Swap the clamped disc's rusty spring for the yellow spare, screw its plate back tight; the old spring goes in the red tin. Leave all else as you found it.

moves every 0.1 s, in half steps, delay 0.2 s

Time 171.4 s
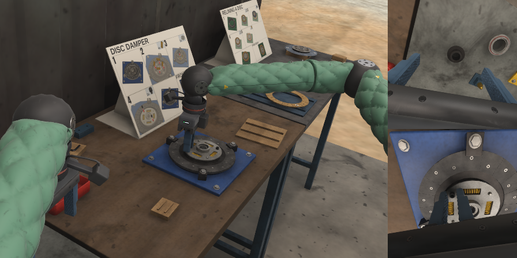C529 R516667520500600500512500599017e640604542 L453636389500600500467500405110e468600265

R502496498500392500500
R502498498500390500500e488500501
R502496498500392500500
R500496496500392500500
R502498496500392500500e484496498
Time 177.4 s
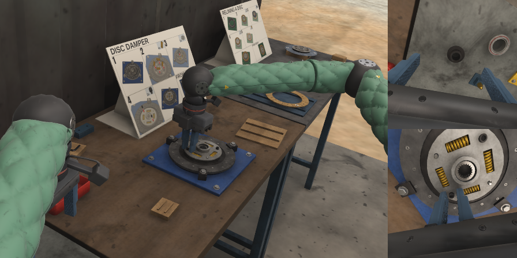C529 R516667520501600500586500450017e640603542 L453636389500600500467500405110e468600265

R502498498500386500500
R500494498500388500500
R500494498500388500500e486498501
R502498496500388500500
R502498496500386500500
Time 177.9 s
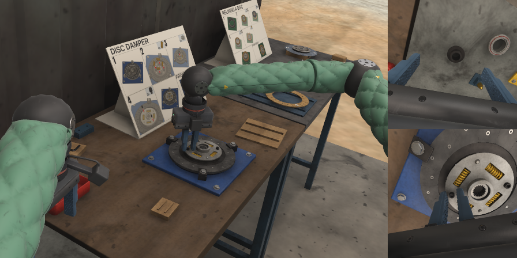C529 R516666520501600500593499538017e640604542 L453635389500600500467500405110e468601265

R502498498500388500500e490502501
R500494498500388500500
R502496498500386500500e484494498
R502498496500388500500
R500494498500388500500
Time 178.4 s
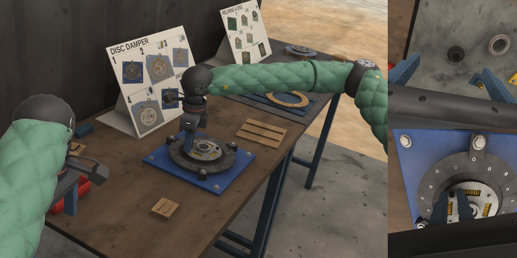C529 R516666520501600500505500600017e640604542 L453636389500600500467500405110e468600265

R500496498500388500500
R502496498500388500500e488500501
R502496496500390500500
R502496496500388500500e488498501
R502498498500386500500
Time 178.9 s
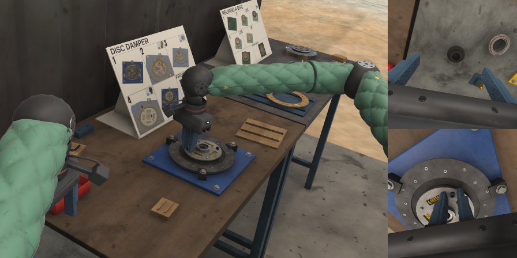C529 R516666520500600501417500555017e641604542 L453635389500600500467500405110e468600265

R500496498500390500500
R502498498500390498500e482496498
R500494498500388498500
R500494498500388500500
R502496496500388500500e488500501
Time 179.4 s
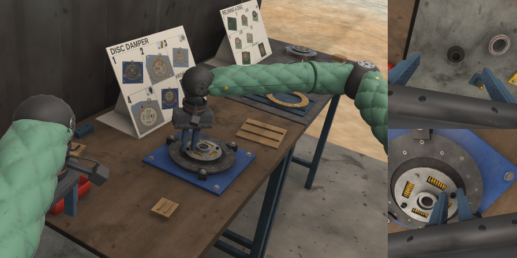C529 R516667520500600500410500456017e640604542 L453636389500600500467500405110e468601265

R504498496500412500500
R500494498500456500500
R500496498
hold
hold
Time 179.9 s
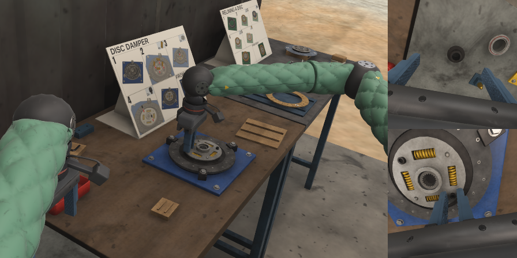C529 R516666520500600500460500408017e640605542 L453636389500600500467500405110e468600265

R502496498500500500483
hold
hold
hold
hold
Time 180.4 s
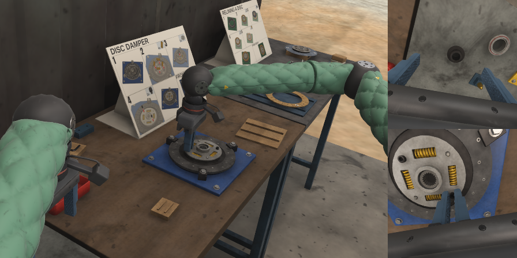C529 R516666520500600500460500408009e641605542 L453636389500600500467500405110e468600265

hold
R502496498502524500500
R502496498502568500500
R502496498500598500500e482492498
R502496498500610500500
R502496498500610500500
R502496498500610500500
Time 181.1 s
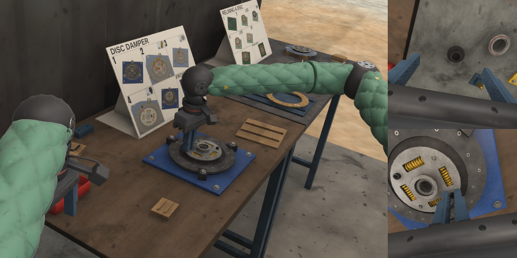C529 R516666520500600500420500440009e640604542 L453636389500600500467500405110e468601265

R502496498502610500500e488498501
R502496498502610500500
R502496498500608500500e484492498
R504496498500610500500
R504496498502612500500
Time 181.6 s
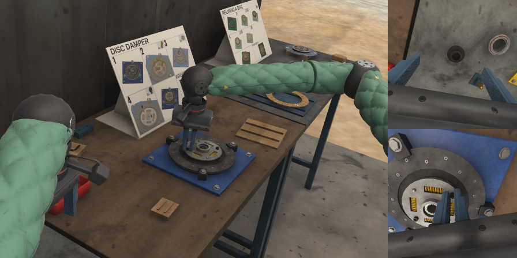C529 R515667520500600500404500526009e640604542 L453635389500600500467500405110e468600265

R504496498502610500500
R504496498500608500500e486496501
R504498498500612500500
R504498496500612498500e484494500
R504496496500610498500
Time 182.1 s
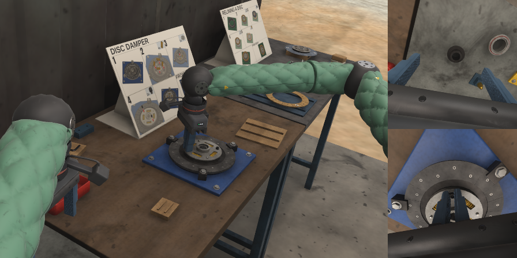C529 R515667520499600500480500598009e641604542 L453635389500600500467500405110e468600265

R504496496500608498500e482492498
R504496496500610500500
R504496496500610500500
R504496496500612500500e486498501
R504496496500612498500
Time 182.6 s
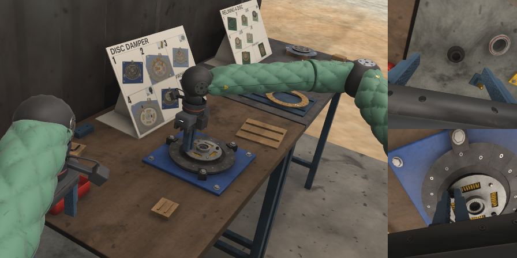C529 R515667520499600500572500569009e641604542 L453636389500600500467500405110e468600265

R504496496500610498500e484494500
R502496496500612500500
R502496496500612500500e482492498
R502496496500584500510
R502496496500540500508
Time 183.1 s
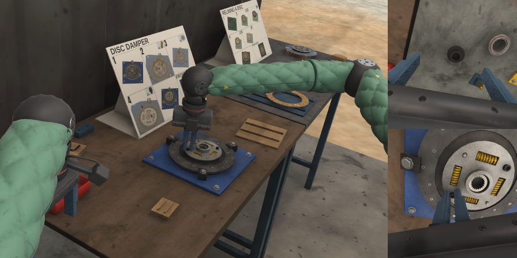C529 R515667520500600501597500474009e640603542 L453636389500600500467500405110e468600265

hold
R504496498500502500500
R502496498
hold
hold
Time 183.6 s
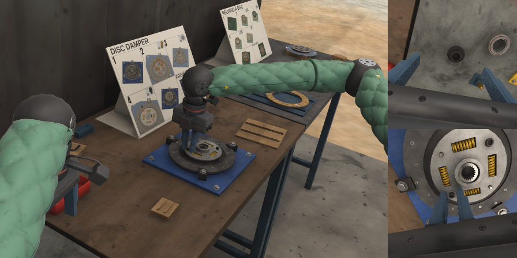C529 R516667520500600500585500448017e641603542 L453635389500600500467500405110e468600265

hold
hold
hold
R502484498
R500472496500494500500
R493464489502470502500
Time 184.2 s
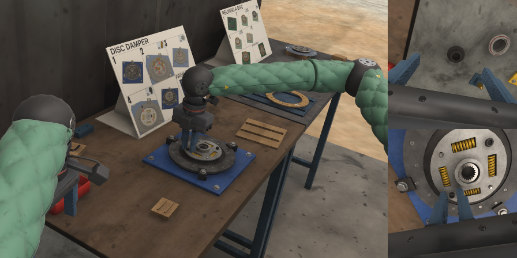C529 R516666520500600501585500448017e641603542 L453636389500600500467500405110e468600265

R484460482502444504500
R467464467501420508500
R451474449501406510500e446482497
R440482438501400510500e434480496
R438490436499400510500e428482493
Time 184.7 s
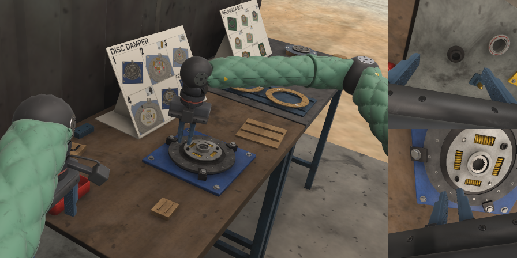C529 R509658513494600500600506501017e636600542 L453635389500600500467500405110e468600265

R436496438495398510500
R433498441493400509500
R430498451491402507500
R424500459491398507500e401502483
R423500469489400505500e392500476
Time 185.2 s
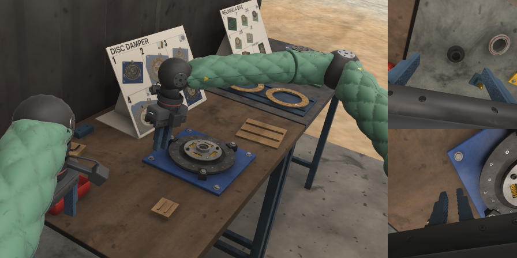C529 R491657498492599488558515580017e617598540 L453636389500600500467500405110e468600265

R422498477490402503500e388506471
R421496485488398501500e373510462
R422498493490398499500e370510454
R424498499490400497500
R423496505490400495500
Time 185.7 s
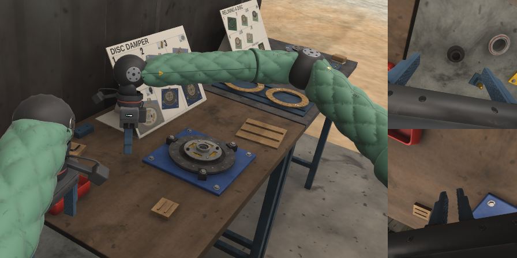C529 R469658494508597476472525593017e590598532 L453636389500600500467500405110e468600265

R425498509492402495500
R424498513495402493500e363508415
R428498517497406492500e370502407
R430496520499406492500
R432498522501408492500
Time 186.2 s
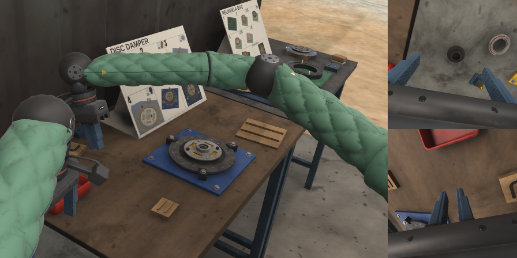C529 R448658497532594487412535534017e558599514 L453636389500600500467500405110e468600265

R431502526503408490500
R427506529505406490500
R425510531507406493500
R429516533509404493500
R436522538509400493500
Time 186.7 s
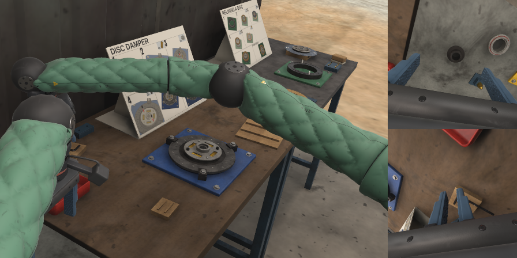C529 R428660504538591519420542457017e536600493 L453636389500600500467500405110e468600265

R448526539511404495500
R469524535510414497500
R488518525508438499500
R499508512504468500500
hold
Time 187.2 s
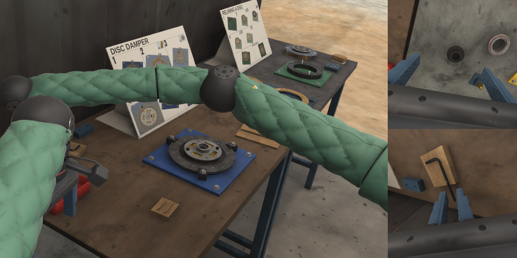C529 R416667512516587547474550417017e535599491 L453636389500600500467500405110e468600265

hold
hold
R502496500
R502496500500500502496
R504500504
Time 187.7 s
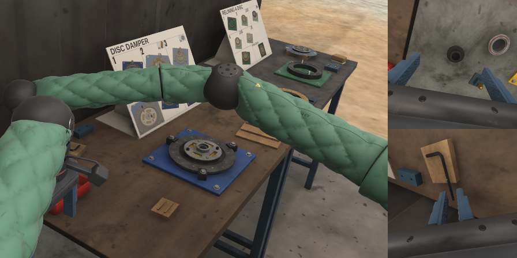C529 R416668513514586548478550417017e535599492 L453636389500600500467500405110e468600265

R505506509
R507512513
R507514513
R507516513
R507518511
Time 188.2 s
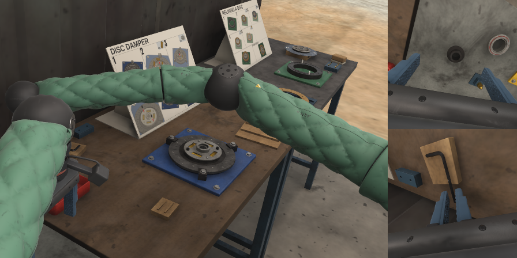C529 R417670515513587548477550416013e536600493 L453636389500600500467500405110e468600265

R505512507e480520478
hold
hold
R504496498500500500487
hold
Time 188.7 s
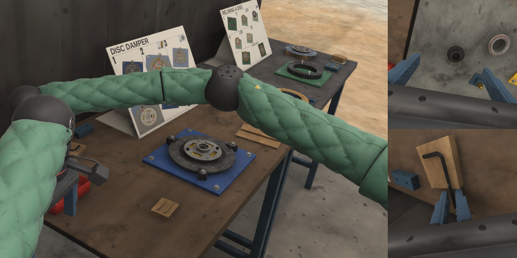C529 R417674517513587548477550416013e536601494 L453636389500600500467500405110e468600265

hold
hold
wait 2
R502482498
R502466498
R506450497490504503500
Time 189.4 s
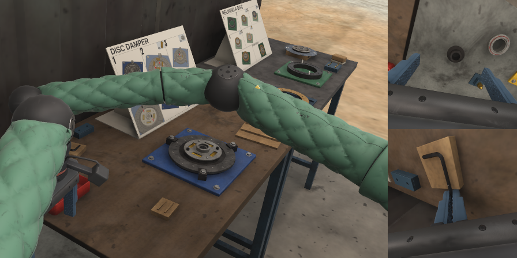C529 R417674517513587548477550416004e536601494 L453636389500600500467500405110e468600265

R515438495479510506500
R536424497471514509500
R561422496467516511500
R584442500465516513500
R600464501464516515500
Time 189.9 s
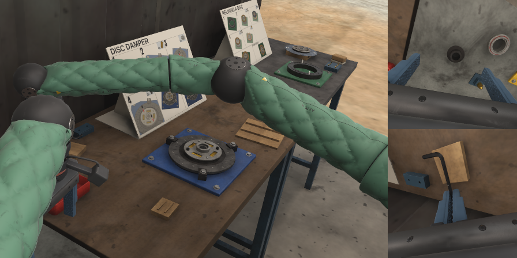C529 R422659516511594534469535412004e546594503 L453636389500600500467500406110e468600265

R606486504464516515500
R608496502464516515500
R608500500464518517500
R610498500466518517500e622534566
R608496504466516519500e621532556
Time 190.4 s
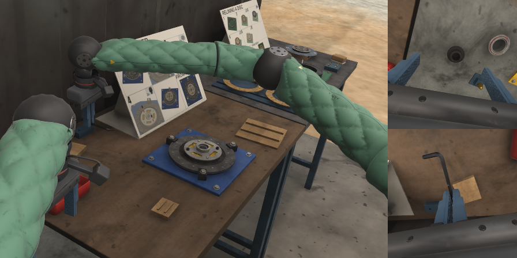C529 R448652517500600502453502412004e580598528 L453636389500600500467500405110e468600265

R608494506466516519500
R606496510468516521500
R607494516468516523500
R603496520470516523500
R602494526470516523500
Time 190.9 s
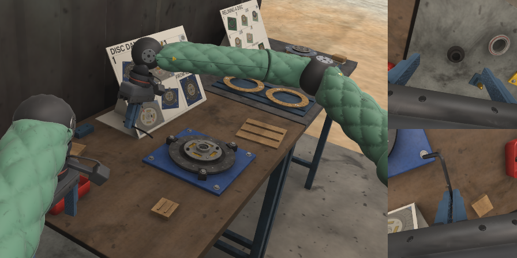C529 R477652519479595475443468424004e619607541 L453635389500600500467500405110e468600265

R600494529472516523500e634526505
R599492535471516525500e633524498
R599492537473516528500e631524490
R597492539473516528500
R597498541475516528500
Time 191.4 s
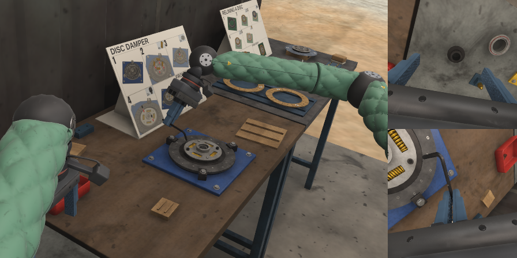C529 R503651528455578457444437446004e658614541 L453635389500600500467500405110e468600265

R591502539477516528500
R572514529479514526500
R548526521484512521500
R523526508491506511500
R508520501
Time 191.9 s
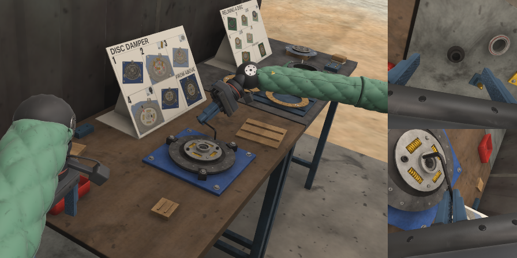C529 R525653537431554451457416468004e687617534 L453635389500600500467500405110e468600265

R500508498
hold
hold
hold
R499500494500496502500
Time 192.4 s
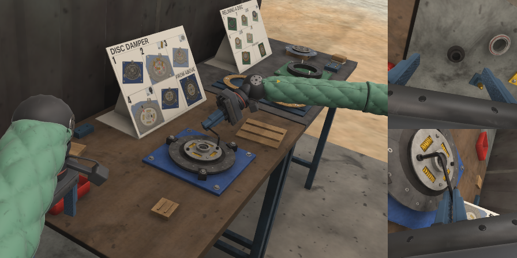C529 R527657539429550451459414471004e689617534 L453636389500600500467500405110e468600265

R497504494500492502500
R496504496500494500500
R498502496
hold
R504498498
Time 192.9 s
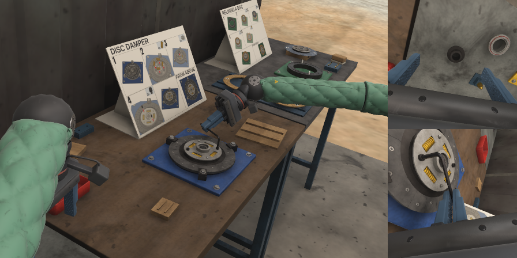C529 R526658538431550448460413470004e687617534 L453636389500600500467500405110e468600265

R504498500500504500500
R506500501500508500500
R506500501502510500500
R508498501502512500500
R510496503500516500500e511506493
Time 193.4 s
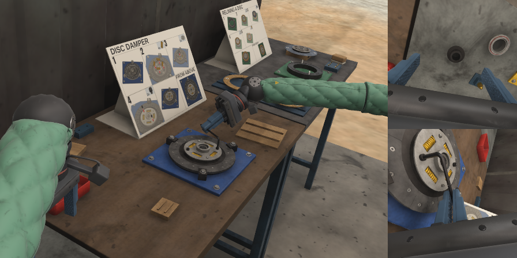C529 R527659538429550450459413471004e688617534 L453636389500600500467500405110e468600265

R510496503500518500500e513506493
R506496501500510500500e502502498
R504496498e492500503
hold
hold
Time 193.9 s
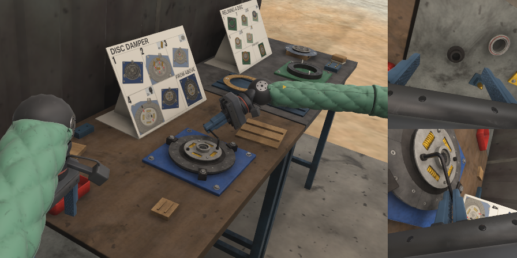C529 R528659540423550460456413476004e693617532 L453635389500600500467500405110e468600265

R510496501500516500500
R520496506500532500500
R525496508502538500500
R528496507500538498500
R528498505498538498500
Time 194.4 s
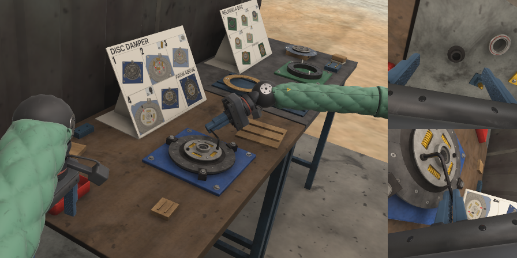C529 R530659541419550469454413482004e698617530 L453636389500600500467500406110e468600265

R526498502498536500500e521478488
R526498500498532500500e517478490
R524496498498528498500e511478493
R522498496498526498500e509486495
R523496494500528500500
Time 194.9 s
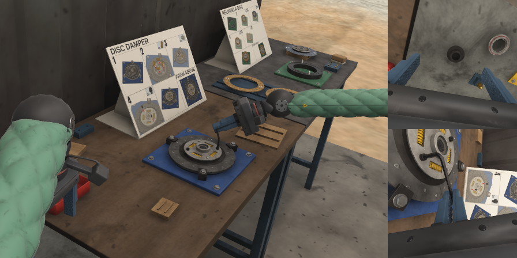C529 R536659543413549501451413499004e708609524 L453636389500600500467500405110e468600265

R523496494498528500500
R525498492498530500500
R527498490498532498500
R529498489498536498500
R529498487498536500500
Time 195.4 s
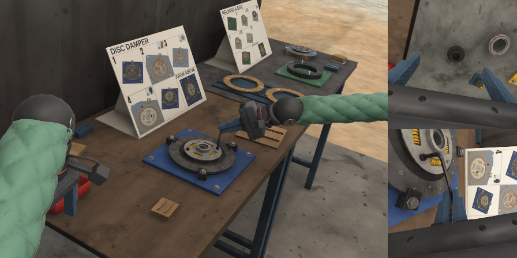C529 R540659543416549522452413511004e712611522 L453636389500600500467500405110e468600265

R528498485498538500500
R528496483498538500500
R526496480498536500500
R524496478498536500500
R524498476498538500500
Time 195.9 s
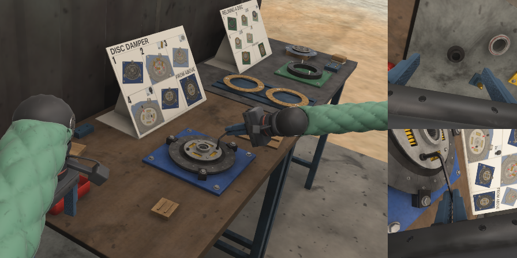C529 R547659540430549552460413528004e710617523 L453636389500600500467500405110e468600265

R523498474498538500500
R518498478498528500500
R510498483496512500500
hold
hold
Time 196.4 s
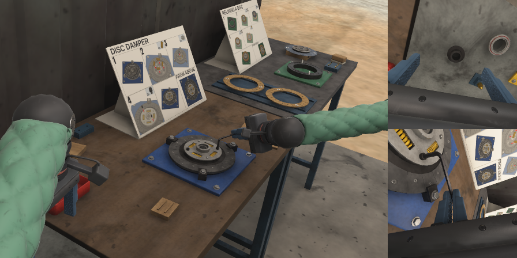C529 R551659537448549571471413539004e701617528 L453636389500600500467500406110e468600265

R505496490498498500500
R498496496498488500500e507506495
R494494501498480500500
R494492501500484500500
R498488500
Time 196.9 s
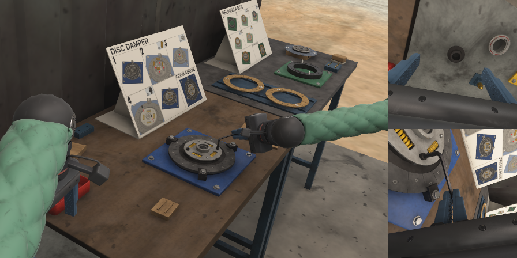C529 R551659538446550568469413539004e704618526 L453636389500600500467500406110e468601265

R498484498
R500480496
R502480498
R500480500500496500500
R486480503500482500500
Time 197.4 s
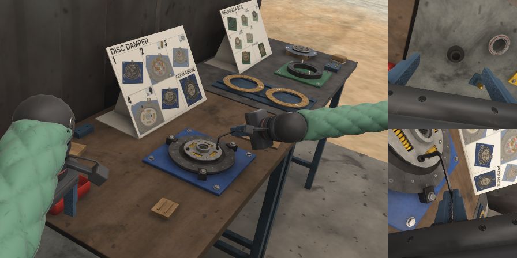C529 R550656538442550565467413537004e705617526 L453636389500600500467500405110e468601265

R469482505500466500500
R453488508500452500500e502498496
R441490505500444500500e491498507
R432492502500440500500e474494518
R428494497500440502500
